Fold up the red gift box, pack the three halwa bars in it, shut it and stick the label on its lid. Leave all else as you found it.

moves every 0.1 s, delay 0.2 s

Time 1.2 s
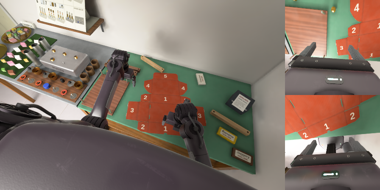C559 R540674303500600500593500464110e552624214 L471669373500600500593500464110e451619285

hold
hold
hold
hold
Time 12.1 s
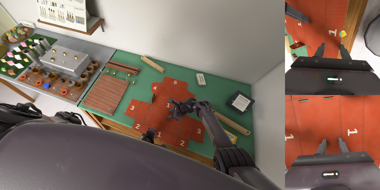C559 R545709335467594513536500593040e568612255 L515704303525582551473557422050e427615287

L507472518499500498500
L509475524495500497500
L511480529493500496500
L512487532492500495500
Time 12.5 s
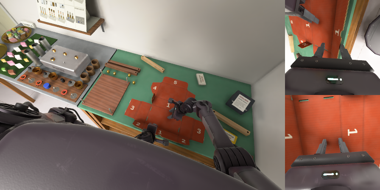C559 R545709335467594513536500593040e568612256 L517694309526584548473554420051e422612290

L512494534491500494500
L511502534490501495500
L511509532491501495500
L509516528492501496500
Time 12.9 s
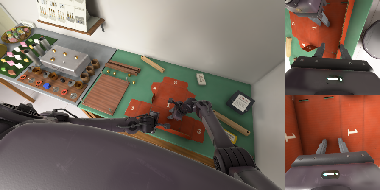C559 R545709335468594513536500593040e568612255 L522691323532588535476544413050e421613286

L508521523493501497500
L505523516
L503520509499500499500
L501510506500500501500
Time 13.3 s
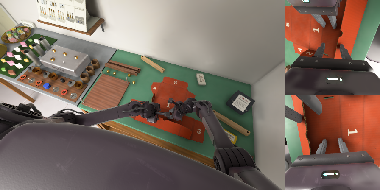C559 R545709335468594513536499593040e568612256 L525698332537589525476536410050e428616287

R498511493499500500500 L499497501499500503500
L496482495499500504500
L491469489499501505460
L482471481500501506460
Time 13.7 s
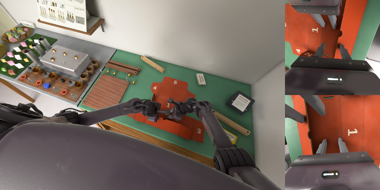C559 R545708335467594513536499593039e568613255 L524695331534591523474532409050e428616287

L472481475500501508460
L463488469501500509500
L458492467502500509500
L459498472502500507464
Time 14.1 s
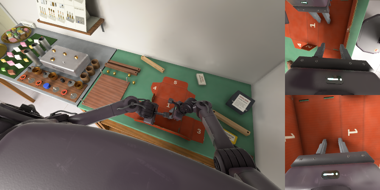C559 R545708335467594513536499593039e568613255 L513685321524594523470529409036e419614283

L463502481503500504500
L470505490504500501500
L477506496504500499500
L488504500503500499500
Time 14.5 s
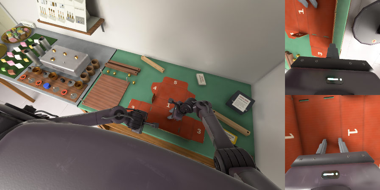C559 R545708335468594513536499593039e569613255 L497686312518595527468532411000e404605282

hold
hold
L500509500501500500500
L498518501503499499500
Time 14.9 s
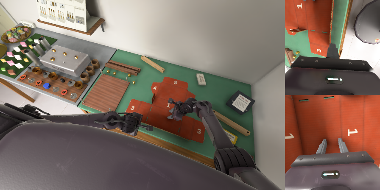C559 R545708335468594513536499593039e569613255 L494687312519594530468535412000e401602283

L497524502505499498500
L496528503506499498500
L496530503506500498500
L497528504506500498500
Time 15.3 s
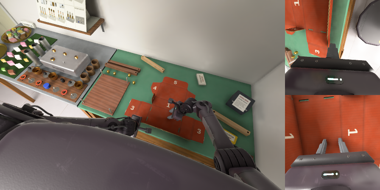C559 R545708335468594513536499593039e569613255 L493697313520591536470541414000e403603285

L495521508504500498500
L495512513502500498500
L497505522499499497500
L502500527496500496500e500496510
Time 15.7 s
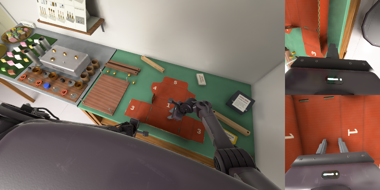C559 R545708335468594513536499593039e568613255 L491706317523588541471547416000e406605285

L508496527492501496500e504496514
L515494523487502498500
L521492518483502501500
L524490512481503504500
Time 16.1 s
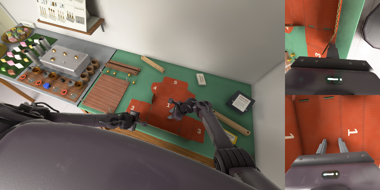C559 R545709335468594513536499593039e569613255 L494705327528591530472538412000e408604290

L527490505481503507500
L528491498482503509500
L528493490486503509500
L526498484492502509500
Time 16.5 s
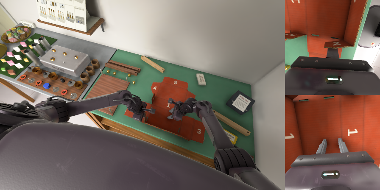C560 R545708334468594513536499593039e569613254 L504702330520598504467510406000e425609297

L522505480498501508500
L517511478501501507500
L510512479
L505509482
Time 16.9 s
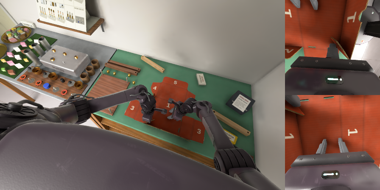C560 R545708334468594513536499593039e568613254 L513704323508600497464500407000e439612298

L501505489500500501500
R498510494 L501502496
R500504496 L507499504
R502497497499500500461 L514496513499500499530
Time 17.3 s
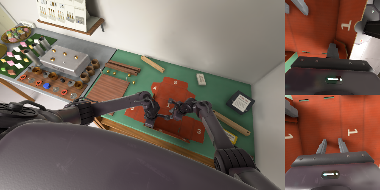C560 R545709335468594513536499593039e569613254 L514706319506600498465500406000e441613297

R506485493 L520495523499500496500
R510473490 L523498527498500493500
R512465482501501499500 L520506523497500490500
R513463476502501498500 L514513517496500488500
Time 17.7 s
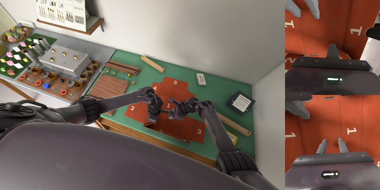C560 R547703331468594512536500593024e570615248 L522705326511599495464500407009e447611299

R512472469503501495500e506511460 L506514508497500492500
R509483461505502491500 L500512500
R507491453506502488500 L499511497
R507495448507502486500
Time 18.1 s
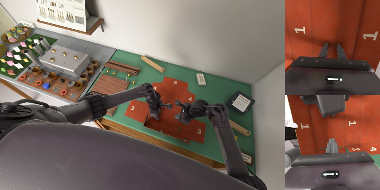C560 R552691319476595518537492592000e574620229 L526709332522597491464500407029e452610302

R507496447509503485500
R506496448509503486500
R504500458508502489500 L498511496500500500500
R504508471507502492500
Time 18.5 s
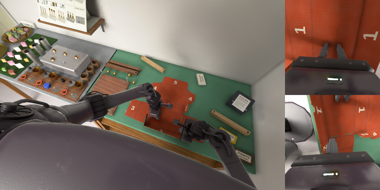C559 R555688297498595530537473589000e588613202 L527709333522597492464500407029e453610303

R505517484506502494500
R506524493506501496500
R506529498506501497500
R506529500506501497500
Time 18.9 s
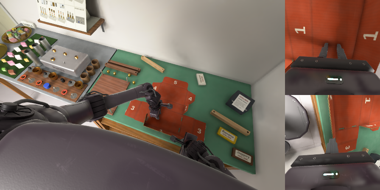C559 R557695288507592539535461585000e597606198 L527709333522597492464500407029e453610303

R511529503505501498500
R511520508504500499500
R515509513502500502500
R518501519501500505500
